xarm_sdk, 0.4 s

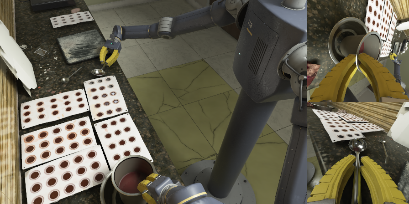R 642 -538 845, 46 82 -34, 89 -46 10, 12. L 524 306 958, 35 -57 -74, 39 -63 67, 2. Camera 563 640 1677, -13 -70 -71, -99 17 1
right.set_servo_cartesian([641.8, -537.9, 844.8, 163.8, -69.4, 78.0])
right.set_gripper_position(93)
left.set_servo_cartesian([524.4, 306.1, 958.0, 137.9, 0.1, 31.5])
left.set_gripper_position(16)

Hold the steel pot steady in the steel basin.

right.set_servo_cartesian([641.8, -538.0, 843.7, 163.6, -69.3, 78.2])
right.set_gripper_position(62)
left.set_servo_cartesian([524.5, 305.7, 957.6, 138.1, 0.0, 31.4])
left.set_gripper_position(0)
